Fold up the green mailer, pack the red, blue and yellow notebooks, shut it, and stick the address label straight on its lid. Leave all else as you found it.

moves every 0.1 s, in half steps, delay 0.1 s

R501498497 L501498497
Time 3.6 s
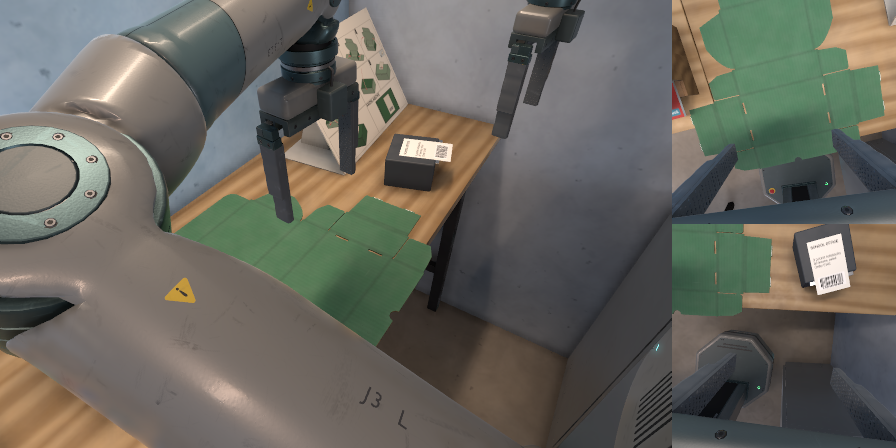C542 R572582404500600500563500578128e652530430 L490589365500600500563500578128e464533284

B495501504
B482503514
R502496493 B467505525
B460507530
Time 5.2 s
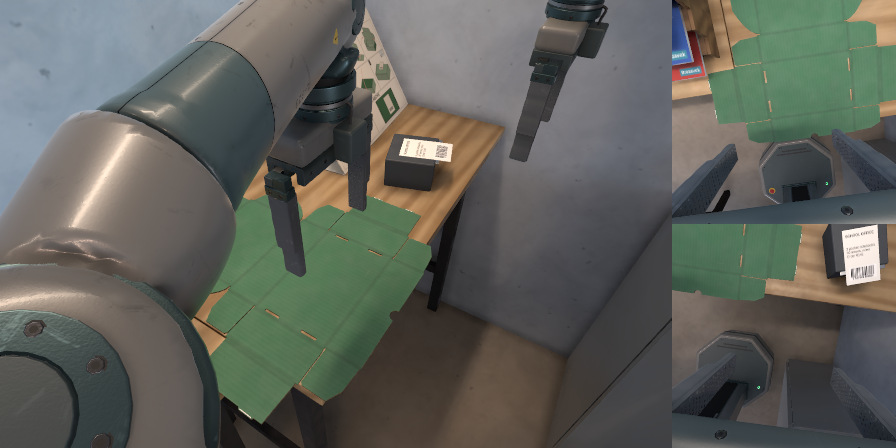C542 R573582389500600500555500583128e649530421 L494589342500600500555500583128e476533260

hold
R468532495500500500461 L497528475500500500460
R434570495500500500460 L490560457500500500460
R406602495500500500460e409510513 L484588442500500500460
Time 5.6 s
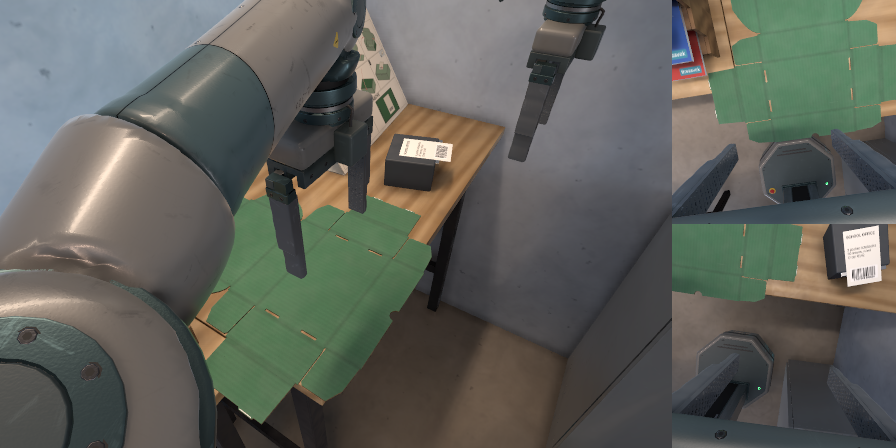C542 R569586389500600500555500583089e646531422 L494592340500600500556500583095e474535258

R397612494500500500460e399514510 L480596437502500499460
R399614493501500502460e398518509 L486600439502500499460
R404616494501500502464 L489600442500500500460
R405618493 L490602446500500500460
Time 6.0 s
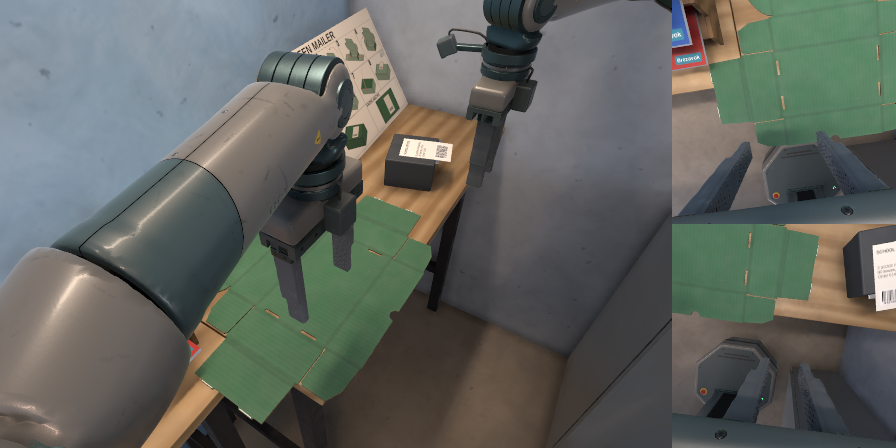C542 R553605388501600499556500583014e629533424 L491608330500600500555500583088e468543248

R404620494501500502486 L490602450
R405624493e390546499 L488606451500500500460e476558460
R411618495e395546495 L489600455500500500460
R438584496 L494572466500500500473
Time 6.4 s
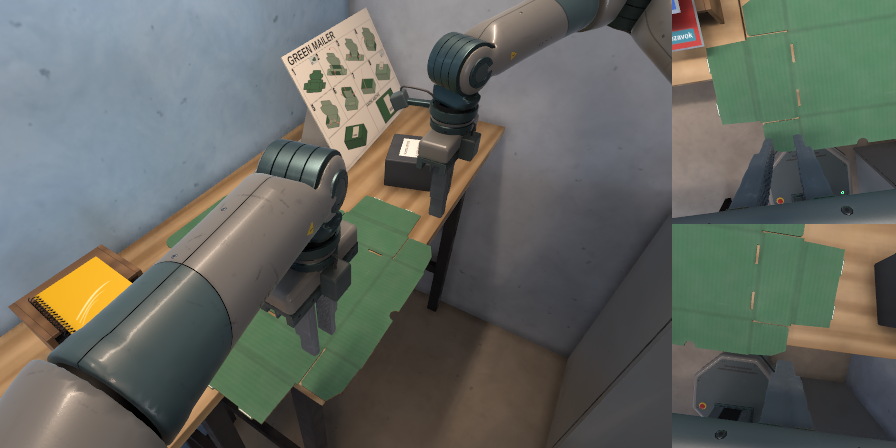C542 R539622387501600499556500583000e616538424 L489623324500600500555500583012e465551243

R466546496
R489514498501500504500
hold
hold
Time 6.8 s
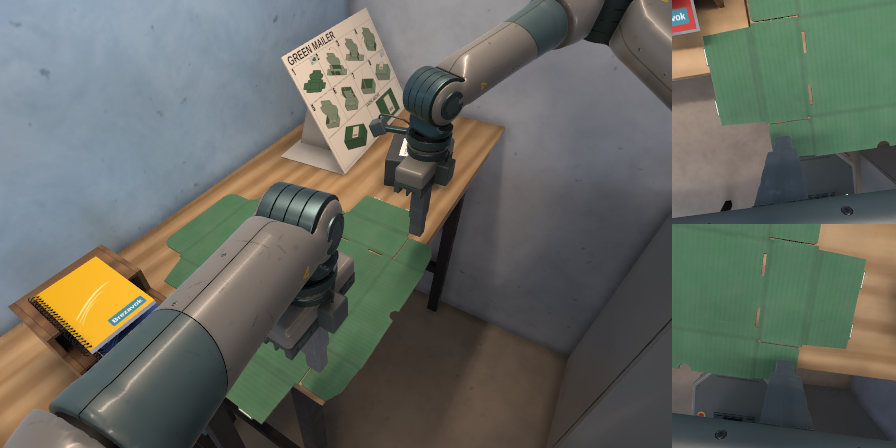C542 R533630387500600500556500583000e607542423 L488630321500600500556500583000e463555240

hold
hold
hold
hold
hold
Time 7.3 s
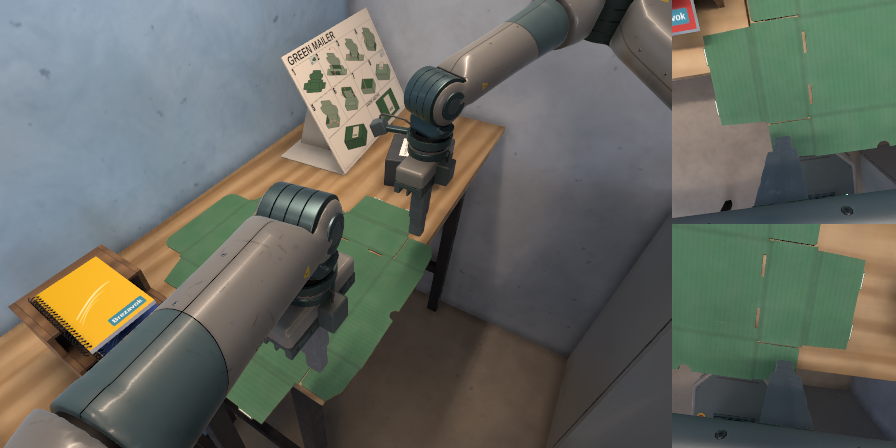C542 R533631387500600500556500583000e607542423 L488630321500600500555500583000e464555240

hold
R501496497 L503498497
hold
R503496497
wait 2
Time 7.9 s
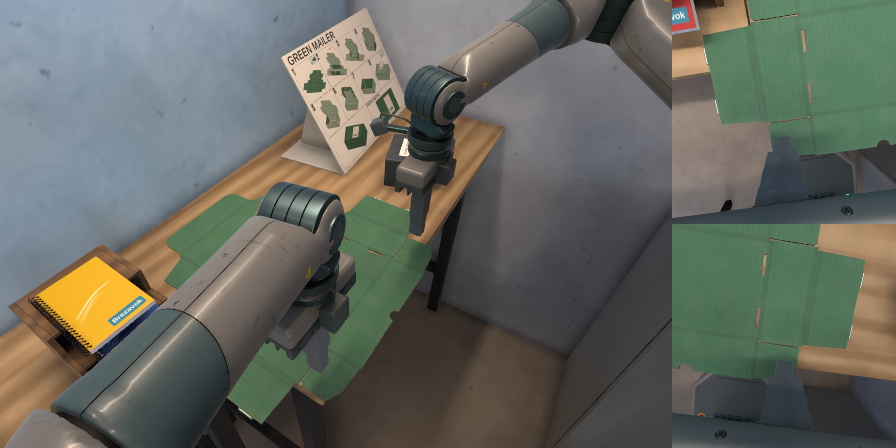C542 R533630387500600500556500583000e607542423 L489630321500600500556500583000e464555240

hold
R500532496 L501532497
R500562496 L500562496
R500574496 L500574496
R501560497 L499562498
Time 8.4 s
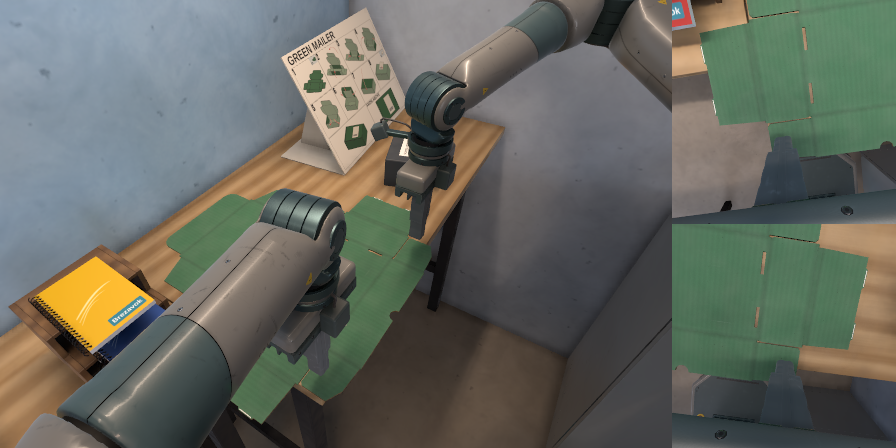C542 R533634387500600500556500583000e606545424 L489634320500600500556500583000e463558240

R501534497
R503516497 L503516497
hold
hold
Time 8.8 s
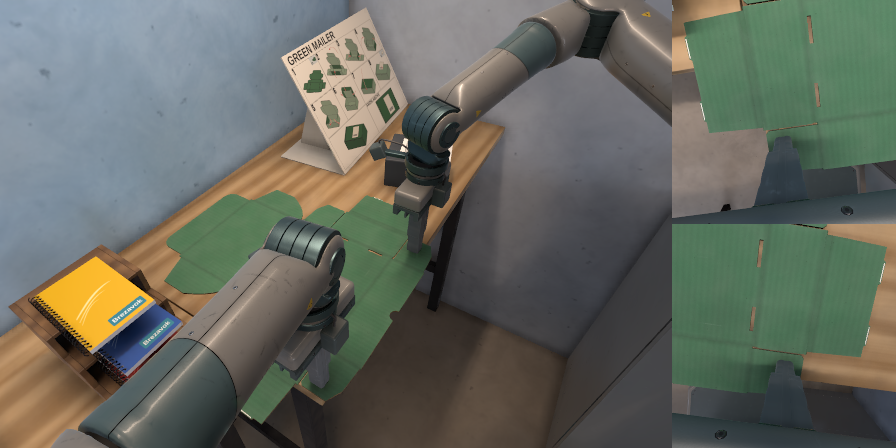C542 R533642387500600500556500583000e605549425 L488642320500600500555500583000e462562240

R507504512 L508504514
R511504530e517506506 L511504530
R515504546e524506508 L515504546
R515504550 L517506549
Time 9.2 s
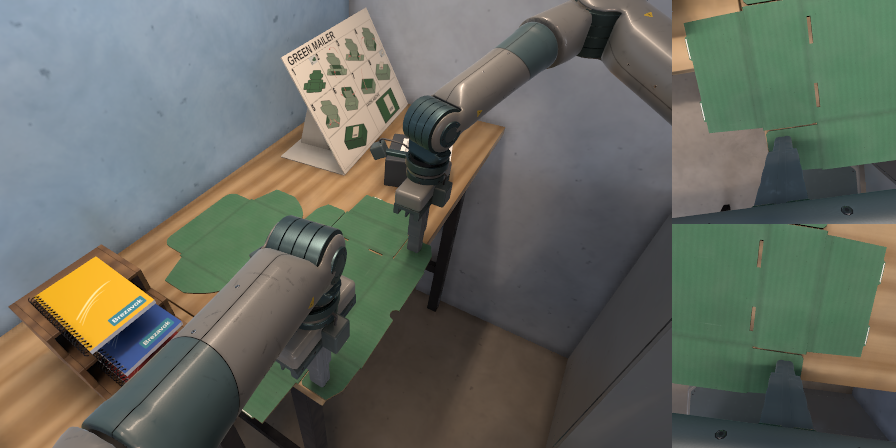C542 R533642388500600500556500583000e606549425 L489642321500600500555500583000e463562242

R512504538 L512506538
R509502522 L508502521
R506488511 L501490504
R509476512 L493476488
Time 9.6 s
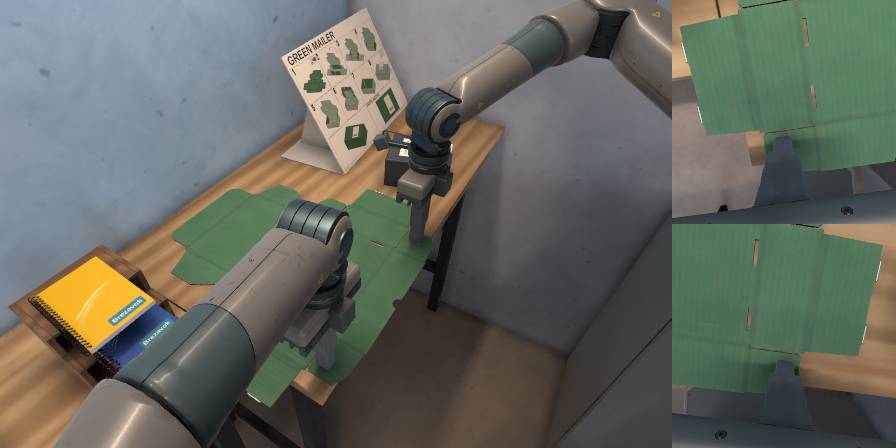C542 R535642394499600499556501583000e610549426 L491642328500600500555500583000e464563248

R527474531 L476474460e493484453
R544480548 L464480432e489486425
R542490542 L468492437
R525496527 L483498460
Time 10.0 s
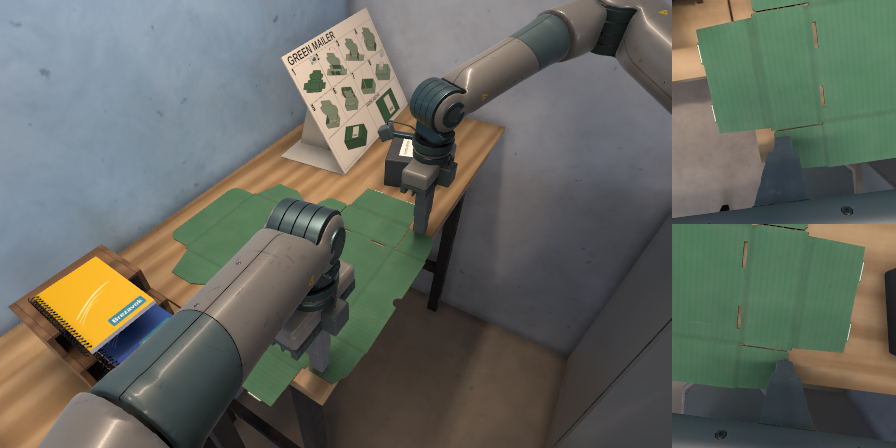C542 R538639398500600500556500583000e616549427 L488639324500600500555500583000e463560242

hold
hold
hold
L501498497
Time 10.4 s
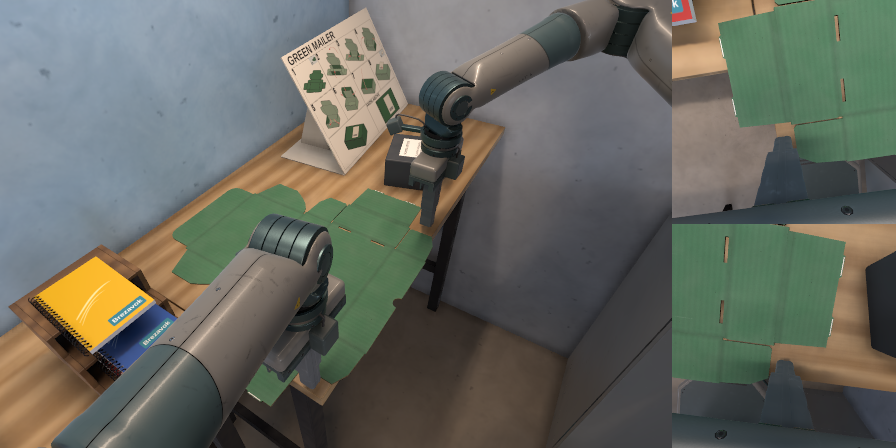C542 R541639402500600500556500583000e620550428 L485639319500600500556500583000e462560237

R500504496 L502506495
R498518494500498500500 L502520493500498500500
R495526491 L505526496
R490520485 L508520505
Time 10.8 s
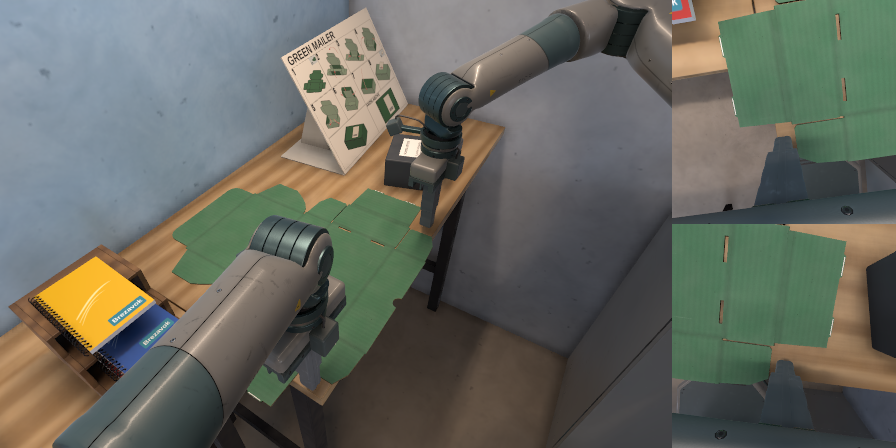C542 R541640402500600500555500583000e619550428 L485640318500600500555500583000e462561237

R490510485 L511510511
L511500511
R497498493 L509494507
L507482506
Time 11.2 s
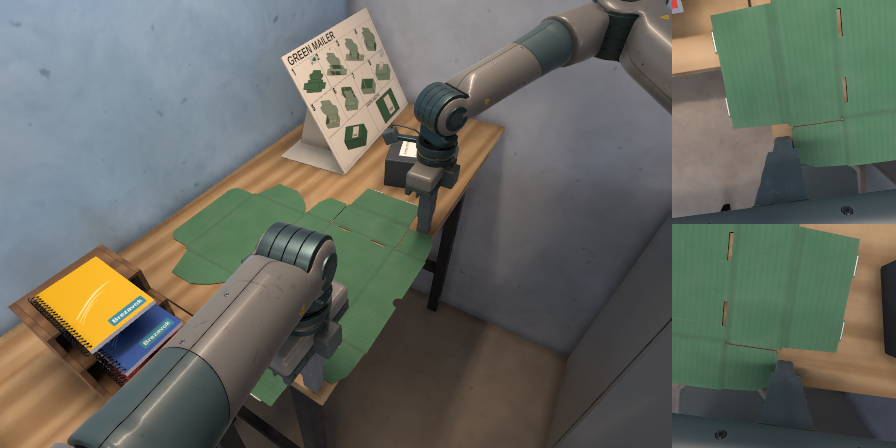C542 R539642400500600500555500584000e617551428 L487642319500600500555500584000e462562239

L507466508
L512448515
L521436526504500499500
L531428542509500495500
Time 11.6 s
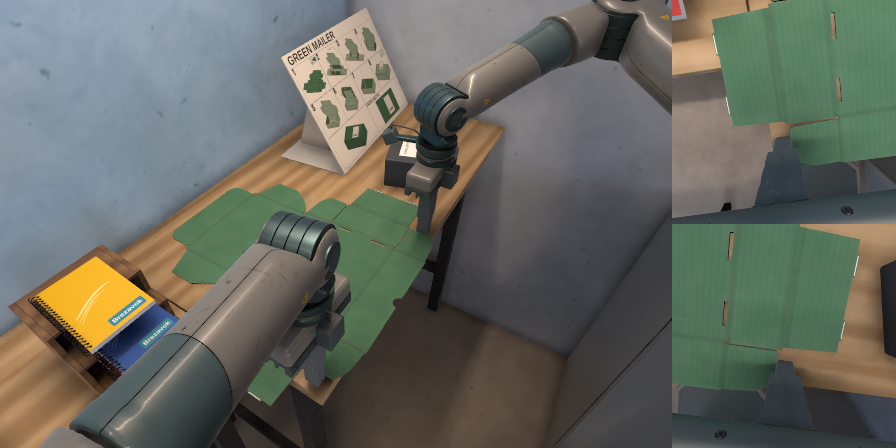C542 R539642400500600500555499583000e616551428 L487637320499600499555501584000e463559241

L545432562514500491500
L557446583520500486500e509490541
L567480599526500484500e507512547
L569514604530500482500e504534545
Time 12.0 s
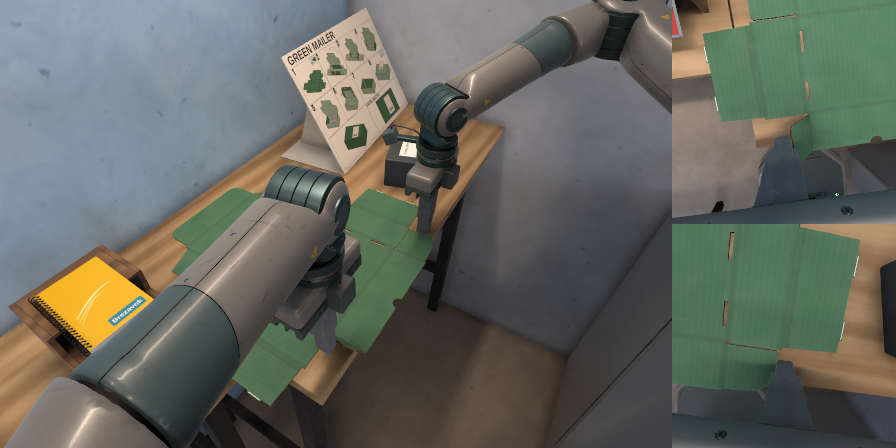C542 R539642400500600501555499584000e616551428 L493628328503600504554495584000e464556245

R501498497 L563544592528500483500e502560544
L551570573523500487500e499568532
Re495496498 L536572549515500490500e498568524
L520564525
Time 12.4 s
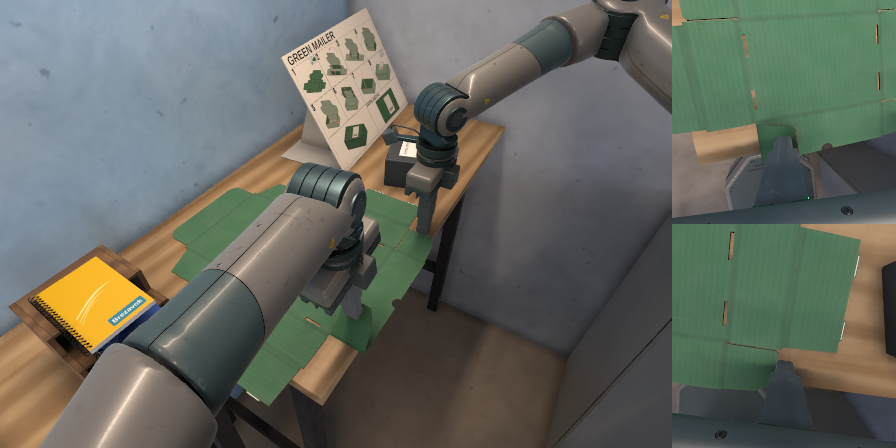C542 R539642400500600500555500584000e616551428 L503633344512598518553478582000e465562252

R500498496 L510540509
R498498494 L504522500
R497492493 L502514499
R495482491
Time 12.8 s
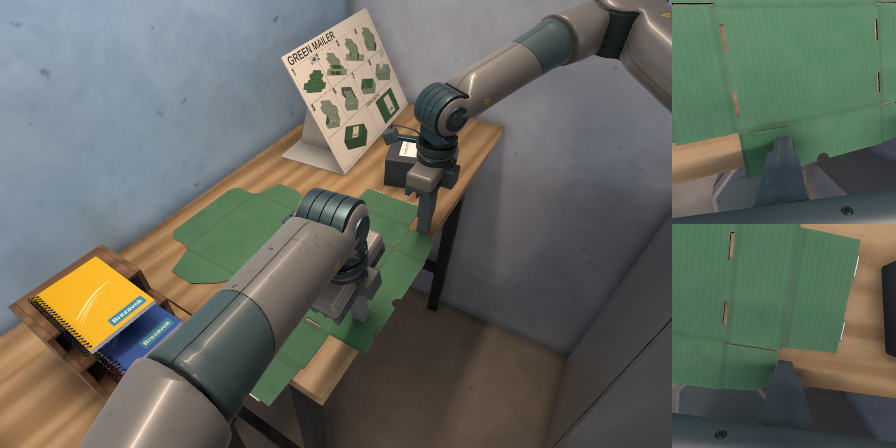C542 R539642400500600500555500584000e616550428 L505640347514597522553474581000e465568254

R493466488
R488450481
R482436468
R472428453493500505500
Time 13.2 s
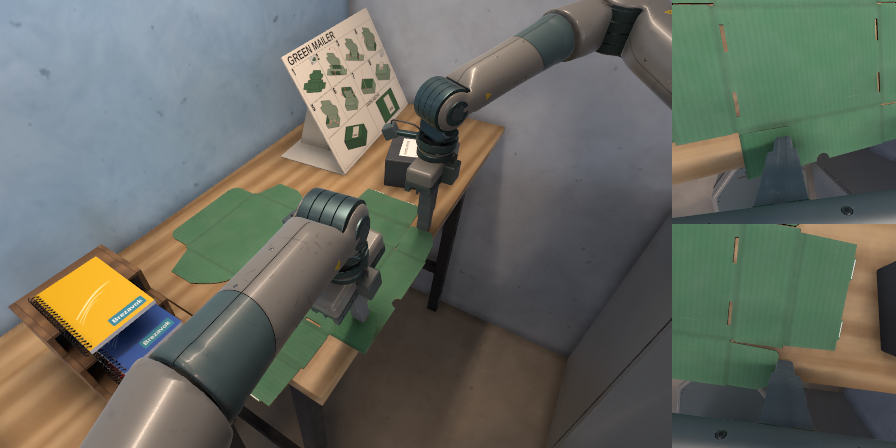C542 R539638399500600501555499583000e616548427 L505640347514597522553474581000e465568254

R457432431486500509500e476474488
R443448411480498514500e468486489
R433480397474498516500e461506493
R431514396473500519500e456522495
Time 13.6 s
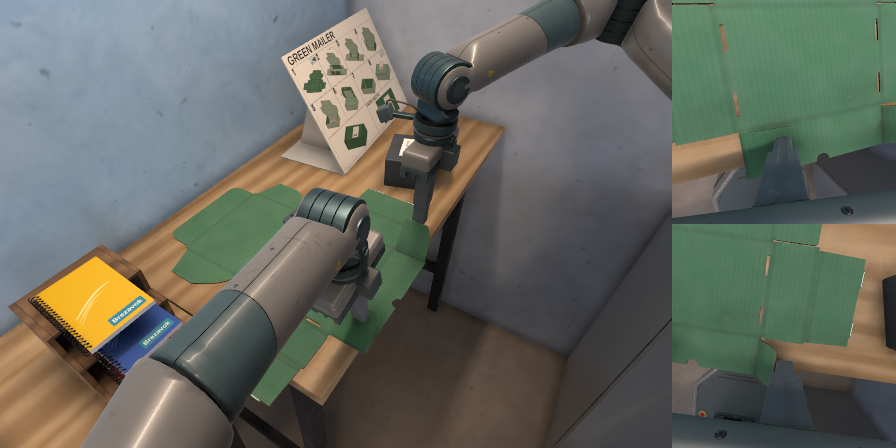C542 R533627390497600496555505583000e612544425 L505640347514597522553474581000e465568254

R439546406474500516500
R452570424478500515500
R468574448485500510500
R482564470
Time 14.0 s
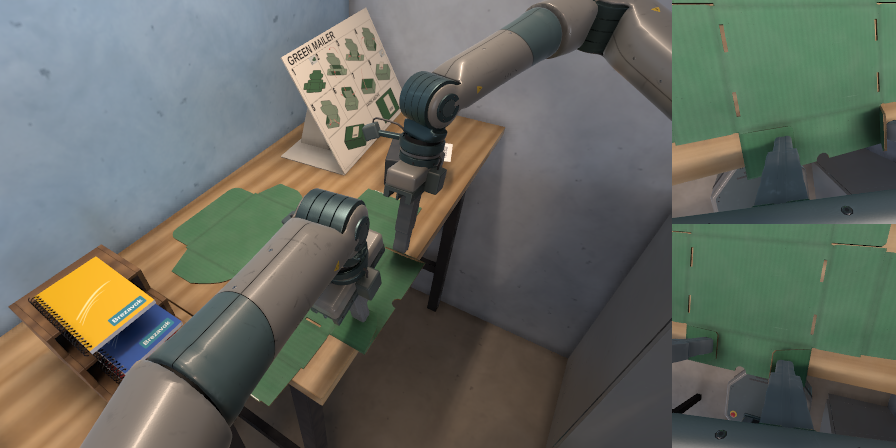C542 R523632375488598482553521582000e605548424 L505640347514597522553474581000e465568254

R492542486
R498522494
hold
hold
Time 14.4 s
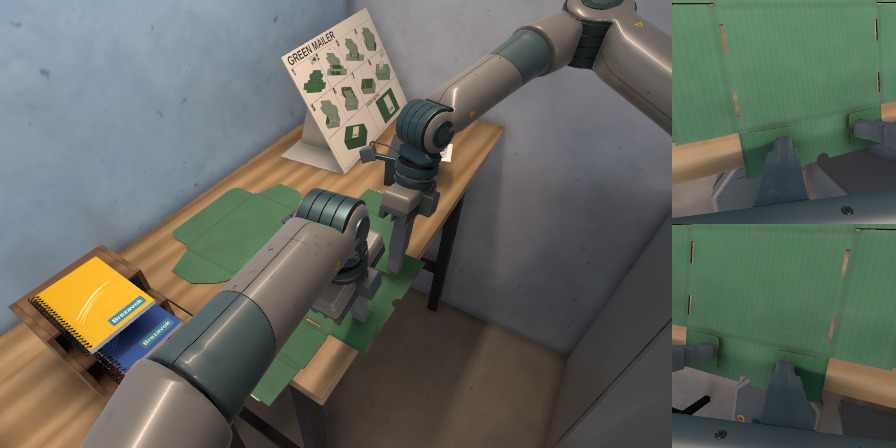C542 R521640372486597479553525581000e603553425 L505640347514597522553474581000e465568254

R501462502505500496500 L497464497493500505500
R498418511514500491500e483440479 L485420495486502509500
R478396545524500484500e461418464 L446396499476502516500
R459406578531502480500e437422453 L409404502469502520500
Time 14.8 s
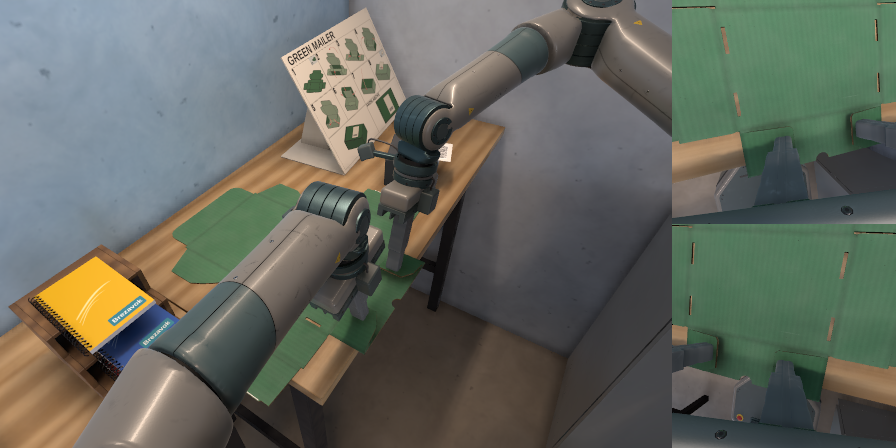C542 R521636373488597481553523581000e602551424 L504637348512597519553478581000e466565255

R444448611531502480500 L373446503469500520500
R437484633524500484500 L352484505473500519500
R442512646515500490500 L342512496482500513500
R452526651 L341526487486500509500
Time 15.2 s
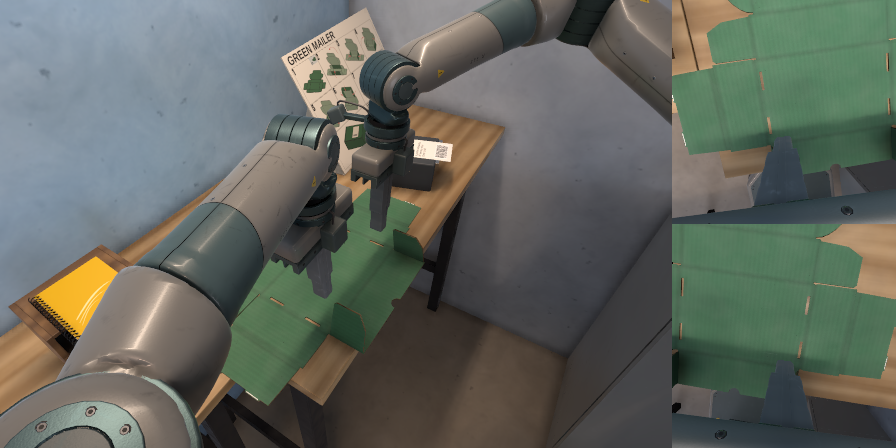C542 R513625387498600496555504583000e593541418 L487625348502600503555496583000e470555263

R459532652e473544502 L345532480490500508500
R462536649 L348536476492500507500
R464552638 L357552479495500508500
R468566619 L376564483496500506500
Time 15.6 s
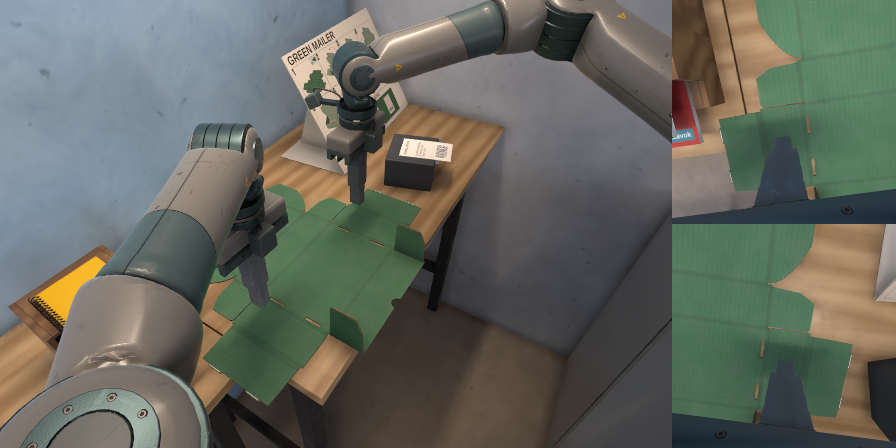C542 R504630415500600499555501583000e588550418 L458630346498600495555505583000e469560264

R479556581 L416556487
R490534542 L456534491
L485512493
R503500501
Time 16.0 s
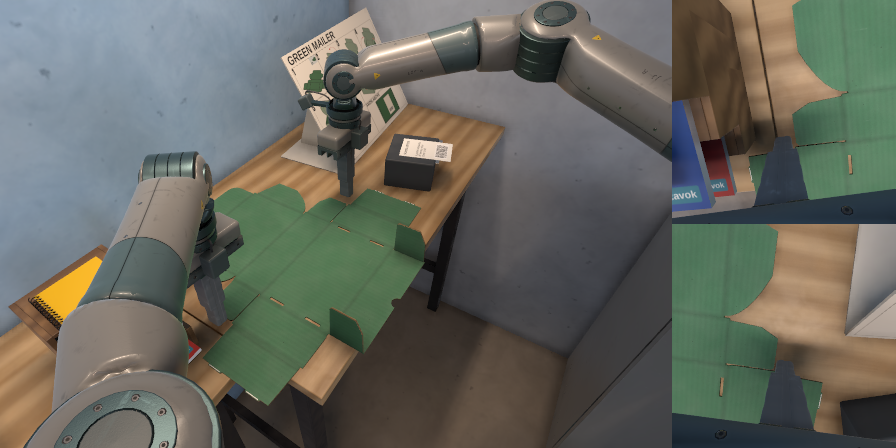C542 R500638427500600499555501583000e584555418 L445638345497600493555507583000e469564266

hold
hold
hold
hold
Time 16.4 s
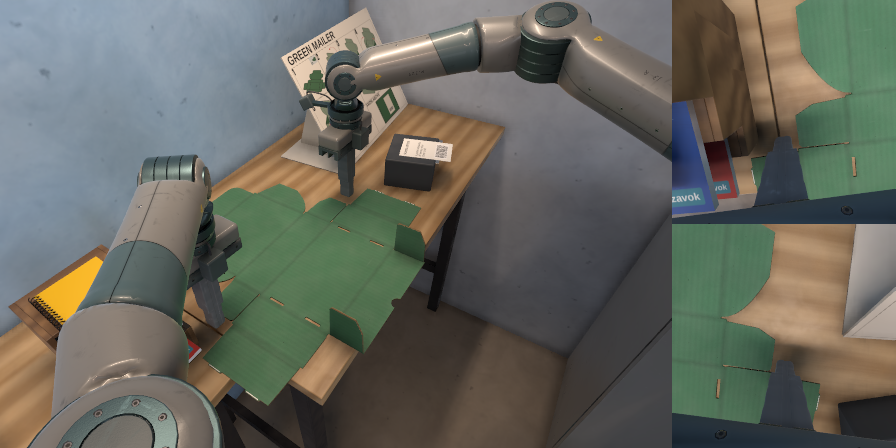C542 R500638428500600500555500583000e585556418 L445638344496600494555507583000e469565266

R501498497 L502500499
R501498497
hold
hold
R497512499 L499514498
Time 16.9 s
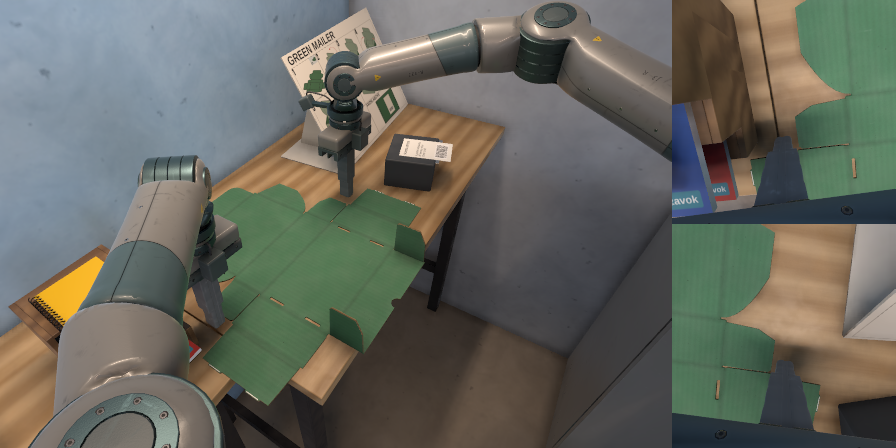C542 R500639428500600500555500583000e584556418 L445639344496600494555507583000e469565266

R497524499 L500526500
R493526492 L505526507507500495500
R491516486 L509516514514500492500
R492504486 L509504514514500492500
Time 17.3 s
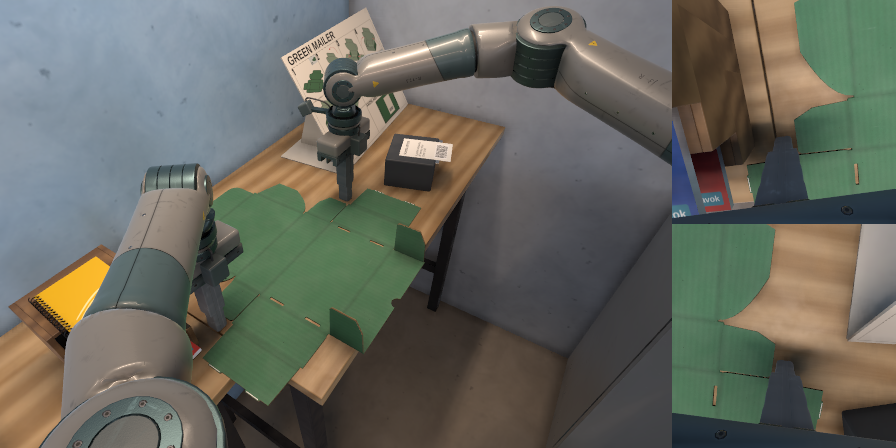C542 R499642428500600500555500583000e584558418 L445642345497600495555506583000e469567266

L510500509
L507490508
L507476508e507484512
L511456513e509478518
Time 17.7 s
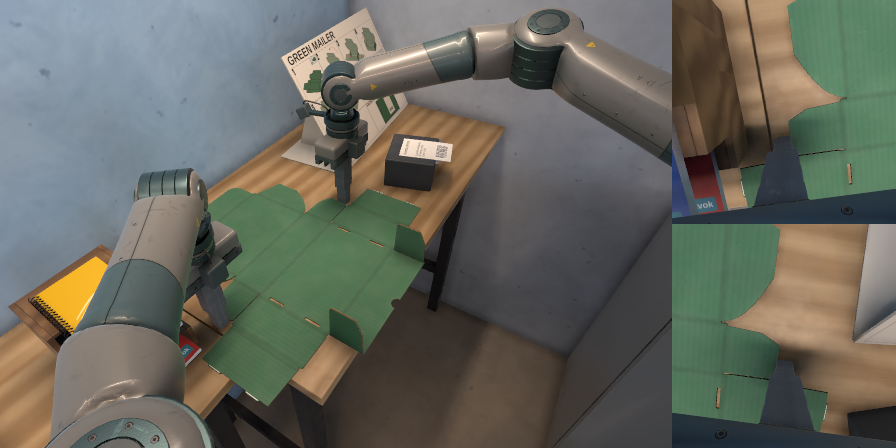C542 R499642427500600500555500583000e582558417 L446642347500600500555500583000e468568264

L516440520502500499500e512472521
L527430532505500496500e515474529
L538428550509500495500e520472535
L554438574517500489500
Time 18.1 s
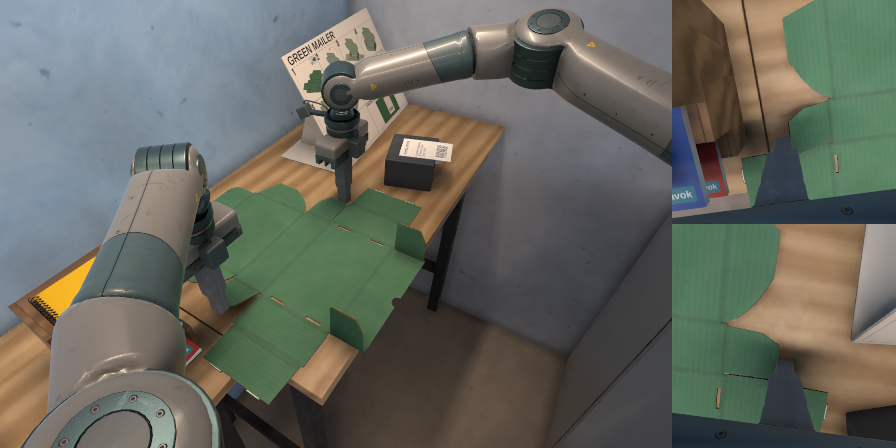C542 R499642427500600501555499583000e583558417 L447633349500600500555500583000e469563266

L565460593522500485500
L571498602525500482500
L567528599527500481500
L558558581524500484500
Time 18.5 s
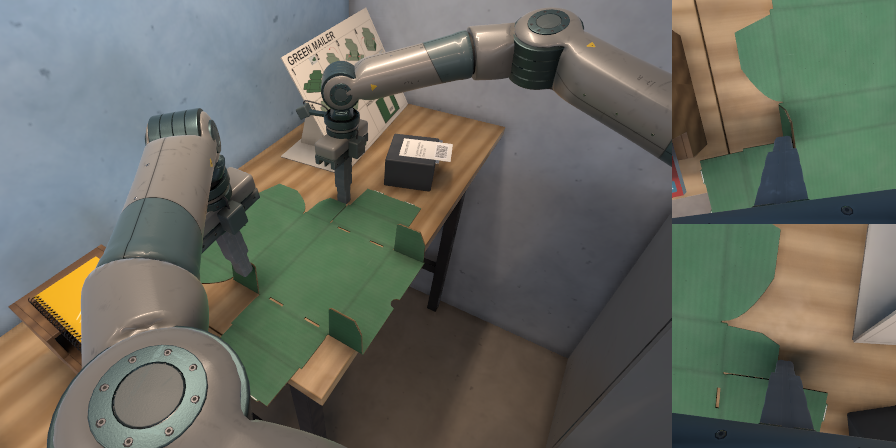C542 R499642427500600500555500583000e582558417 L457628364508599511555486583000e473562272

L544574560519500488500
L528568534512500493500
L515554518
R498498494 L507530506
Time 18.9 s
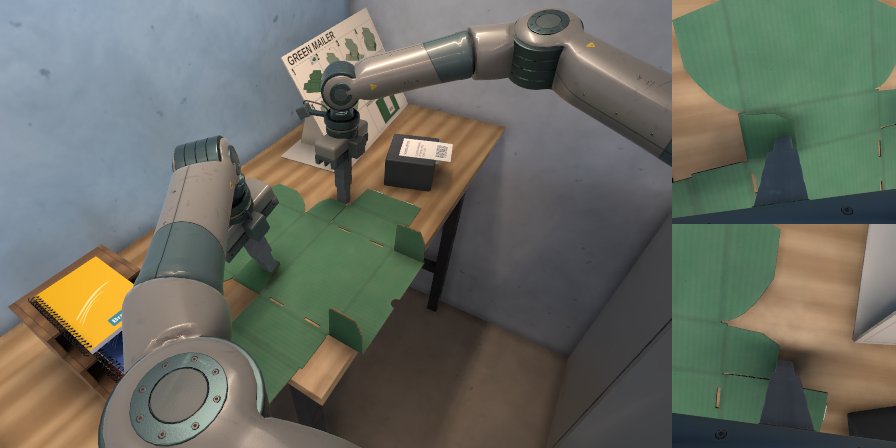C542 R499642427500600500555500583000e582558417 L464639374514597521553475581000e474571276

R497496493
R496488489 L502514499
R493476488
R491458482
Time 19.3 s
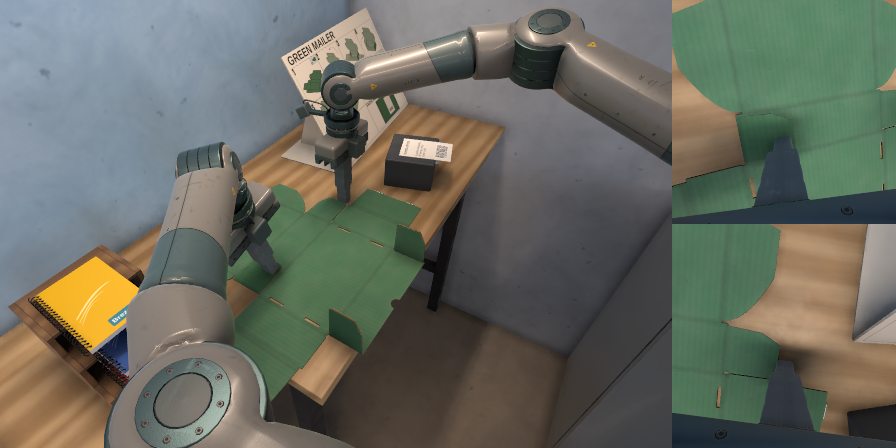C542 R499642426500600501556499583000e582558417 L464640374514597522553474580000e474573276

R484442474
R476432460495500504500
R464428443489500506500e480470480
R449442421483498511500
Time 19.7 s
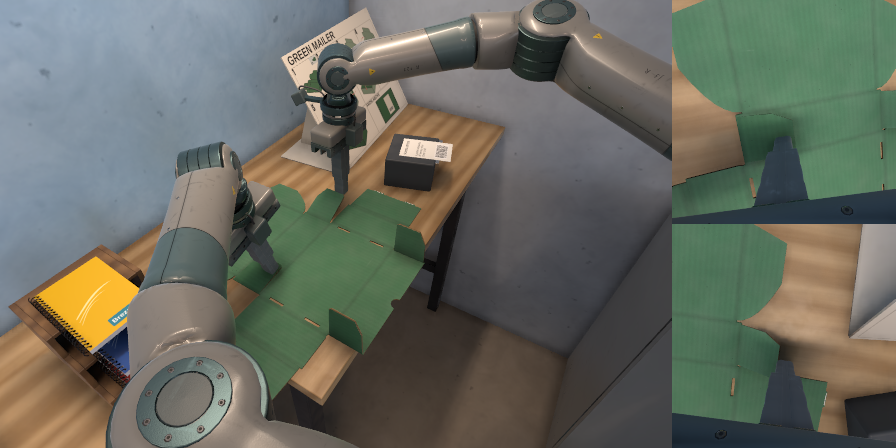C542 R497632424500600500556500583000e581554416 L464640374514597522553474581000e474573276

R437462402478498515500
R429502392474498516500
R432542395472500517500
R443574412476500516500
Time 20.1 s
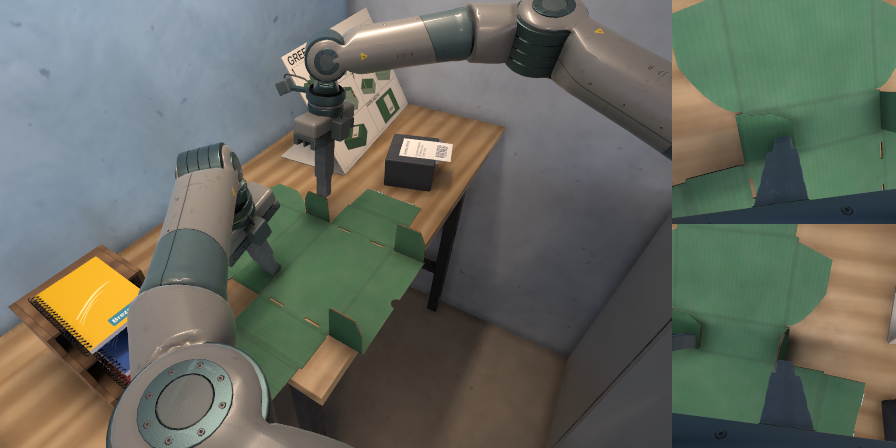C542 R486627407491599487555516582000e576554413 L464640374514596522553474580000e474573276

R458582435482500513500 L502514499
R476570460e482546498
R488554479
R495530491
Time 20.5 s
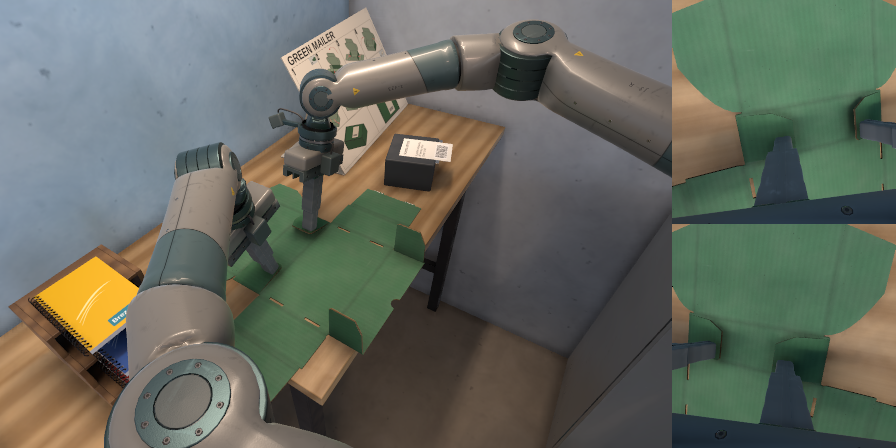C542 R480639398486597479554525581000e574561413 L464640374514596522553474580000e474573276

R499516496498500501500
hold
hold
hold
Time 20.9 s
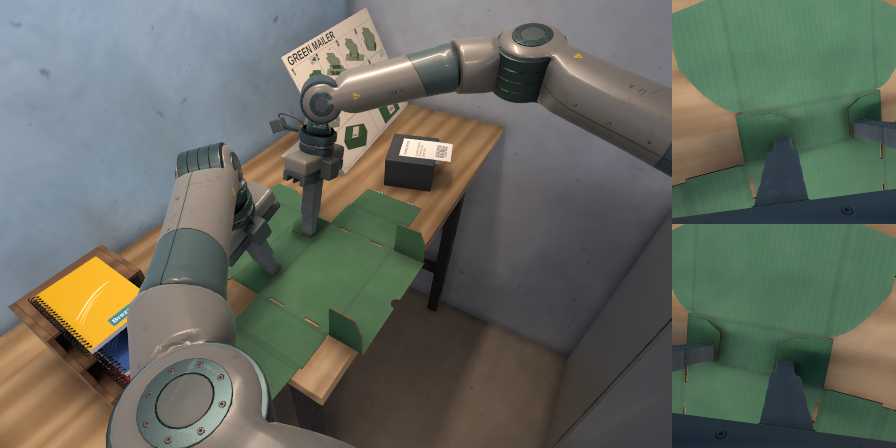C542 R480640398485597479553526581000e574562413 L464640374514597522553474580000e474573277

R501466502505500496500 L505462492493500505500
R502426506510502492510 L514418482488498507510
R505408507505518492509 L544402464488484509509
R513416501496536495509 L578418447492468507507
R518452495484556497500e524480512 L609458433498452505500e474446431
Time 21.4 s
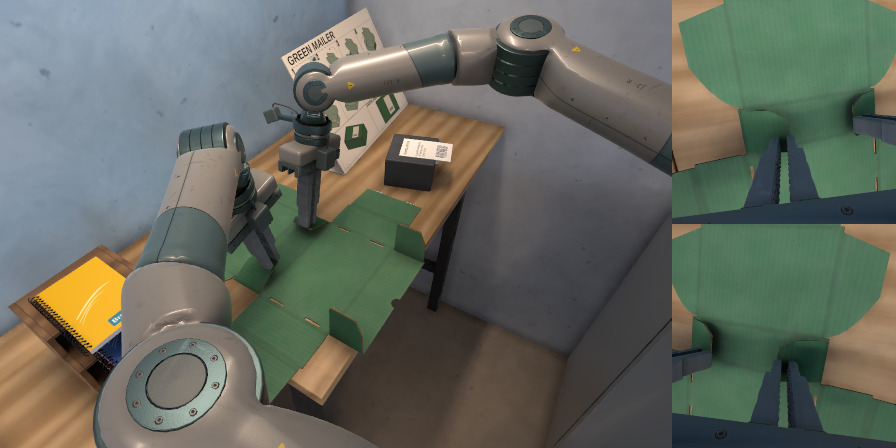C542 R480630400488598482558521579008e574555411 L467630372510598517551480584008e473563273

R516486492474572499531e540498526 L627488428503442501514e476456430
R516510492473582495500e539502524 L634508436506432500500
R518520491479588489500 L632516448508424499500
R519522488485588482525 L622520467508416499514
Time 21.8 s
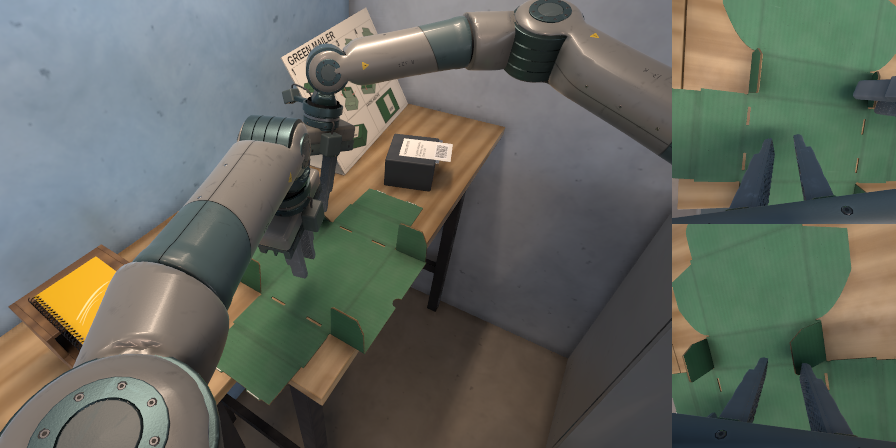C542 R483628399481595476584528547044e581553415 L487627362501598521522479595027e470555263

R518522487490586478500 L607520483508410499500
R521524488491586476525 L594522499508406499515
R519524488493586475500 L586524508510402498500
R520526486492586473526e485480484 L584526513511398500514
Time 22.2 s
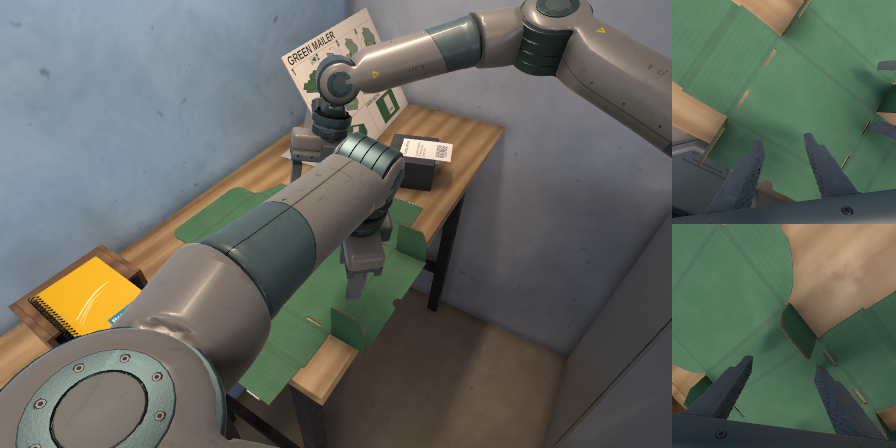C542 R486632397482596479598518500094e582550415 L504631359489597523473475593056e474551270

R521526483492588473500e478478481 L587526514511394500500
R521524483492586473500 L586524512511398500500
R517518487495564481500 L563518508509424501500
L536508504
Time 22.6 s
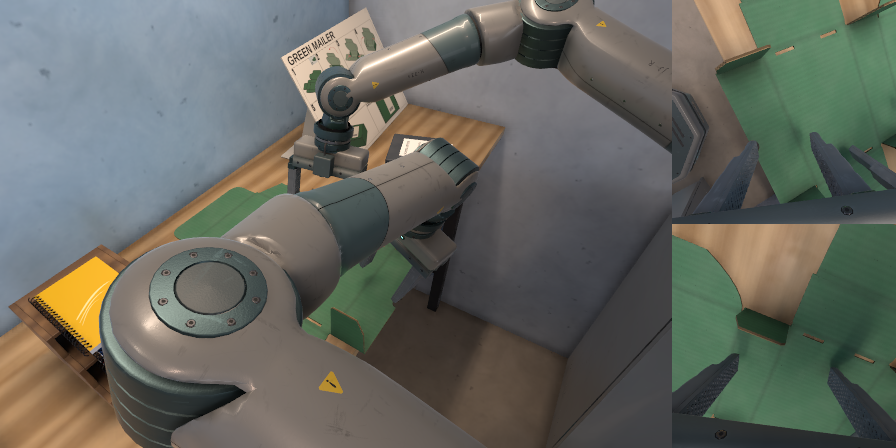C542 R488636395487597482591505458120e580547413 L516634361478596520432471567070e481550283

L513502499
hold
hold
hold
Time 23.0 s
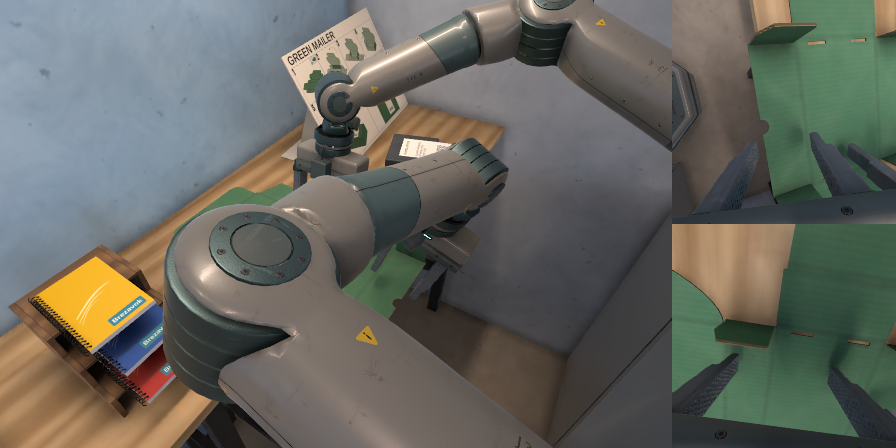C542 R489637395488598483583500445120e579546412 L520636362474595517421469553070e485550288

hold
hold
R503496497
hold
hold
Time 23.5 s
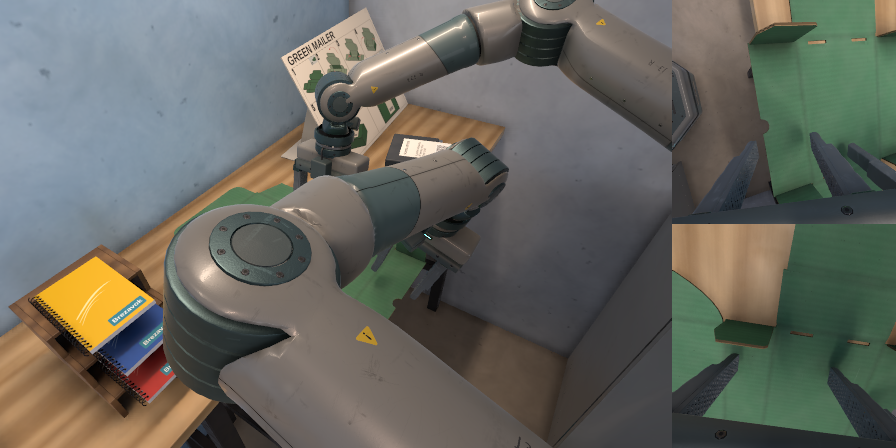C542 R489637395488598483583500445120e579546412 L521636362474595517421469553070e485550288

hold
hold
R506510498 L500514500
R508522499500502500500 L499530503
R508534499 L493536505
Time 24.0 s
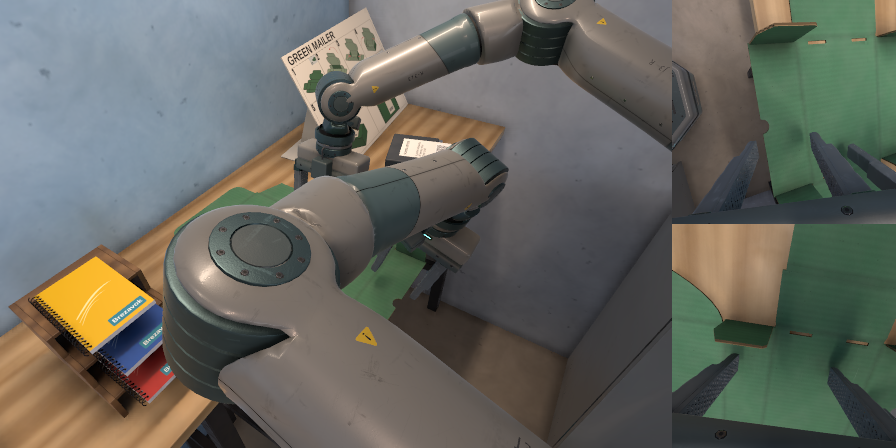C542 R490637395488598483583500445120e579546412 L521636362474595517421469553070e485551288

R504534500 L488528509
R501524497 L484516508
L482504509
L486490508
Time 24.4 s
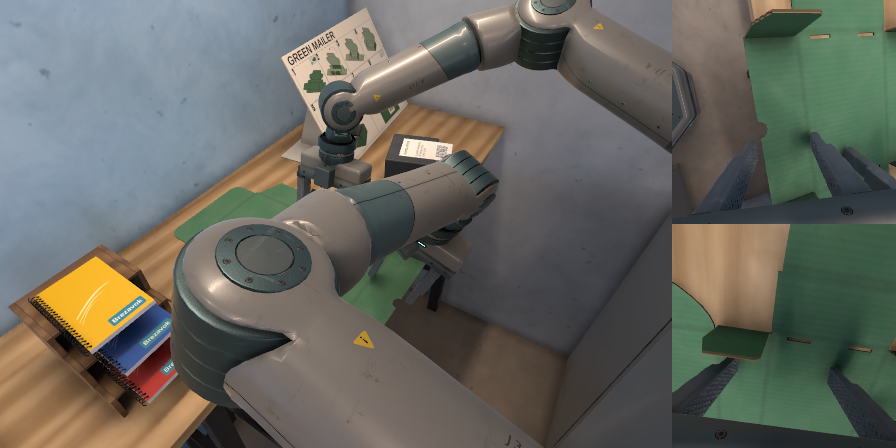C542 R491641395488598483583500444120e579548413 L519641364474595517421469553070e484555289

L489478506
L489460506505502492500
L484448508513504482500
L479442512520504469500
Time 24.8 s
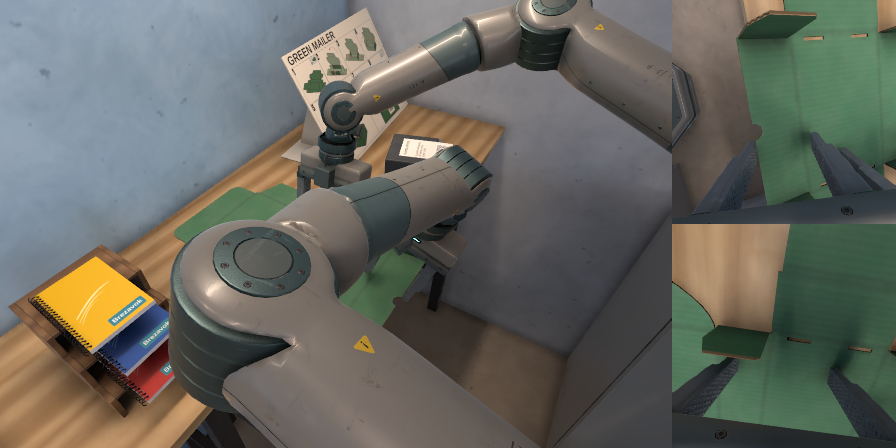C542 R491641395488598483583500444120e579548413 L518639365475595517421470553071e484554288

L473444514522506457483
L472454517523506448500
L468466518522508445477
L474484516520508445500e453576422
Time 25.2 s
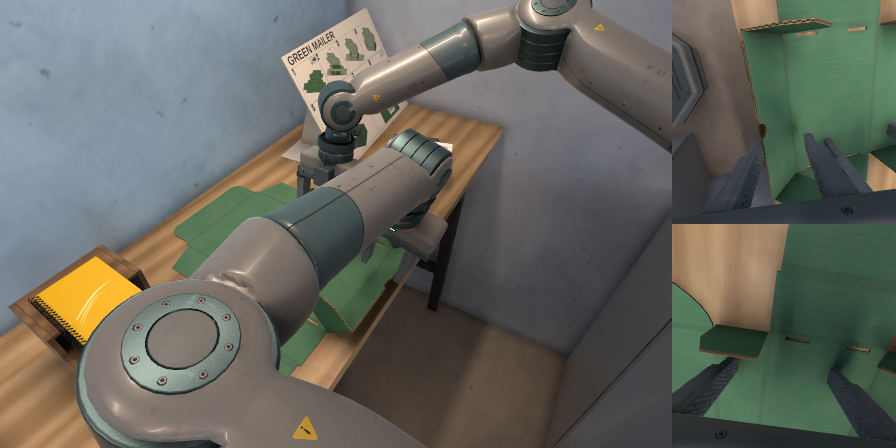C542 R490641395488598483583500444120e579548413 L515631367496596527418482553055e475557275

L477502513519506454483e463580435
L489512506516504468500
L497518499513500482484
L503516497
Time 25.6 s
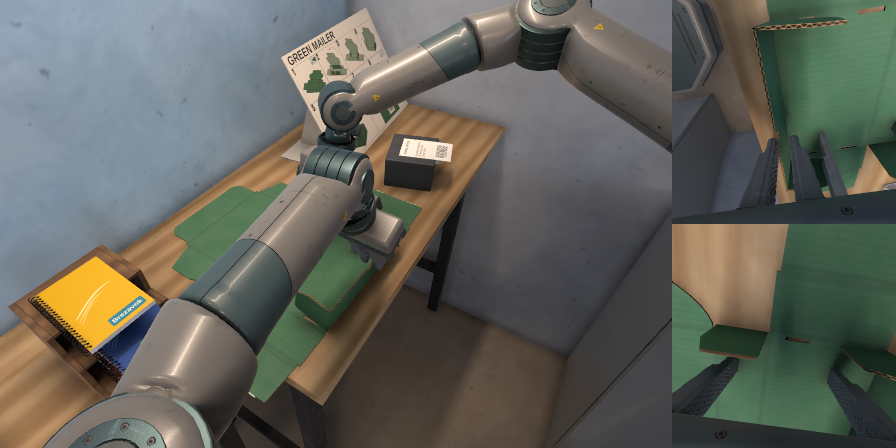C542 R490641395488598483583500444120e579548413 L512630369524589537417499556004e467570263

L506516493
L504520494
L504522494
hold
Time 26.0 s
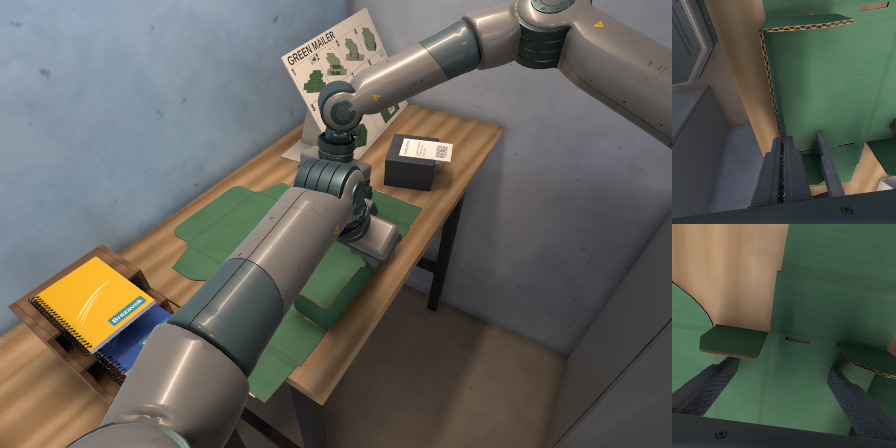C542 R490641395488598483583500444120e579548413 L511630369524588540417497556003e467570262

hold
R498490501
R491470510504498499476
R465460539517498489500
R438456568533498479500 L504524494496498495500
